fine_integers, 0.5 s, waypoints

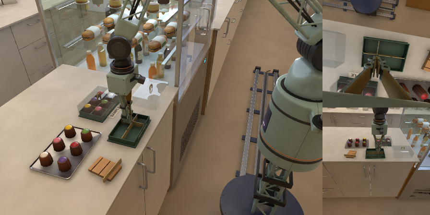R 712 273 41, 0 0 -100, -3 100 0, 0. Base. Camera 282 1014 748, 27 -74 -61, -94 -35 1
71211,27325,4103,500,-31401,18,43,0,0,0

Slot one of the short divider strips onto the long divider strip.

71195,27315,4058,500,-31386,23,1242,-1,35,0
